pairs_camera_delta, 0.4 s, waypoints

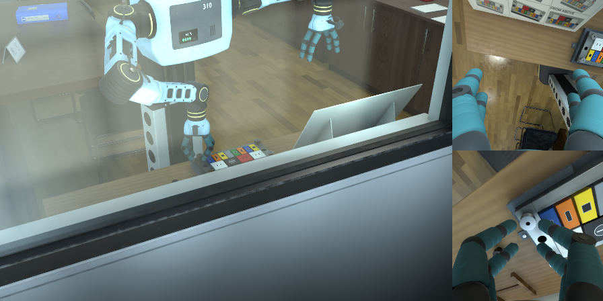R -92 16 1751, 2 90 43, 100 1 -8, 27, tips 18 -22 131, 19 21 131, -19 21 131, -19 -21 131. L 321 -338 1799, 3 86 51, -81 32 -50, 112, tips 19 66 131, 19 -66 131, -19 -66 131, -19 66 131. Base. Camera 966, -3 -86 -51

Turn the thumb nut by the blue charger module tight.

R: position x=+15 y=-1 z=+5 rotation rx=-1.4 ry=-43.2 rz=-25.3 grip=-1 thumb thumb_x=+0 thumb_y=+1 thumb_z=+0 index index_x=+0 index_y=-1 index_z=+0 middle middle_x=+0 middle_y=-1 middle_z=+0 ring ring_x=+0 ring_y=+0 ring_z=+0 | L: position x=+0 y=+0 z=+0 rotation rx=-0.1 ry=+0.0 rz=+0.0 | base forward=+0 left=+0 turn_left=+0.0
